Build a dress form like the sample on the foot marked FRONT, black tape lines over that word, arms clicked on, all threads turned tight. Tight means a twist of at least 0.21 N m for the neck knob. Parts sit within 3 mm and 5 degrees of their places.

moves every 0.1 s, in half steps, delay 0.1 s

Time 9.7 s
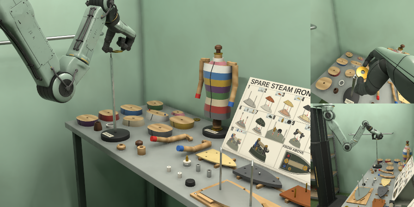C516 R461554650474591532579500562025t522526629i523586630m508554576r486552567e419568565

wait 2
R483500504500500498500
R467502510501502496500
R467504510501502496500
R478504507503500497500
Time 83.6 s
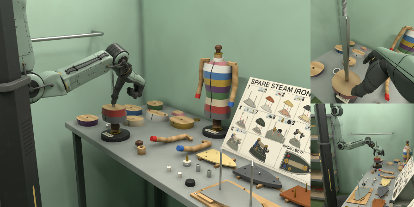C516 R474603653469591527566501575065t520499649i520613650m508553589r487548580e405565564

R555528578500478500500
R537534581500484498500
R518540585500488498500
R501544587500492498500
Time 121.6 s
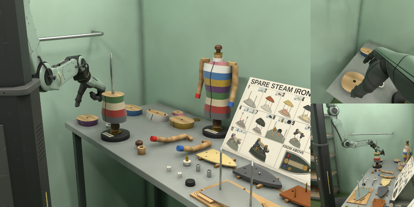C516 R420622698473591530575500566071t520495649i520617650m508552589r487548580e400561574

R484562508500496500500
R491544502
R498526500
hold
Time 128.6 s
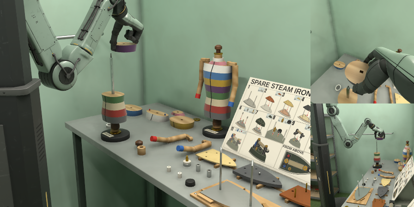C516 R469548653475591532579500561053t520507649i520604650m508554576r487552567e420559569

R452500492
R447502489
R453502490500498500500
R467504494
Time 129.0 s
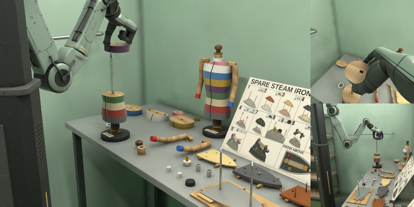C516 R459548651475592532579499562053t520507649i520604650m508554576r487552567e414561566

R478506497
R490504500
hold
hold
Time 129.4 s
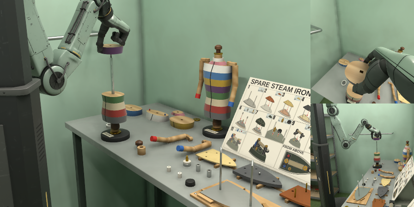C516 R455549651475591532578500562053t520507649i520604650m508554576r487552567e412562565

hold
R500502498
R500506500
R498508500
R498510500
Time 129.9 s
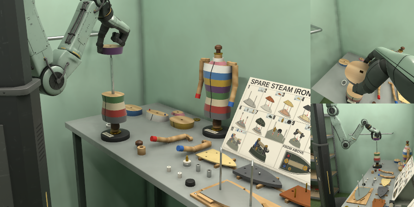C516 R455550650475591532578500562053t520507649i520604650m508554576r487552567e412562564

R500510500
R500510500
R500510500
R500508500
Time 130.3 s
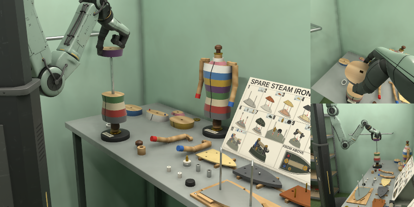C516 R455553650475591532578500562053t520507649i520604650m508554576r487552567e410563563

R500508500502500500500
R500510500
R500510498
R500508498
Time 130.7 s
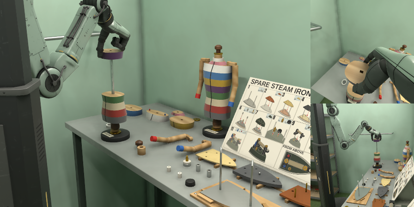C516 R455555651475591532578500563053t520507649i520604650m508554576r487552567e409563561

R500506500
hold
hold
hold
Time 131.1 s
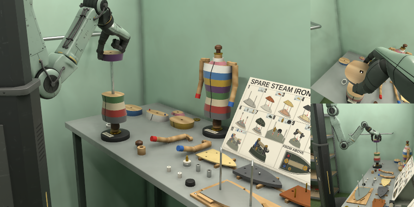C516 R455556651475591532578500562053t520507649i520604650m508554576r487552567e409564560

R500520500
R500544500
R500564500500498500500
R500576500
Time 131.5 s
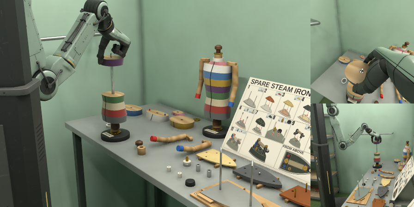C516 R455565651474591532578500563053t520507649i520604650m508554576r487552567e405565556

R499588498500498500500
R499592498
R500584500
R500568500500498498500
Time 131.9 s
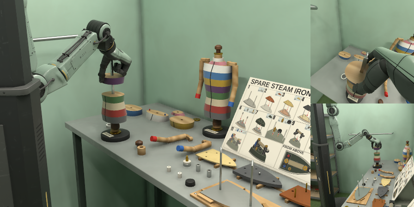C516 R455584651474591531577500564053t520507649i519604650m508554576r487552567e399566549

R500550500
R500532500
R500516500
Rt500516500i501485500
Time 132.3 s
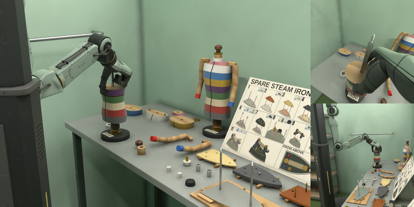C516 R455592651474591531576500565053t520507649i519604650m508554576r487552567e397566546

R500500500t500505500i500495500
Rt500499500i500501500
hold
Rt500499500i500501500
hold
Rt500497500i500503500
Rt500494500i500507500m500499504r500499503
Rt500493500i500508500m500498508r500499506
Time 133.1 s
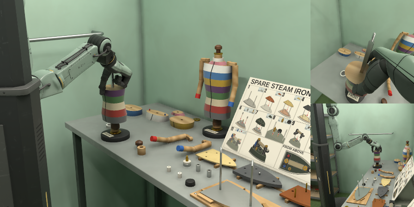C516 R455592651474591531576500565061t519502649i519610650m508554577r487551568e397566546

Rt500496500i500504500m500498509r500499506
Ri500501500m500500507r500499507
Rm500500505r500499506
Rm500500504r500498505
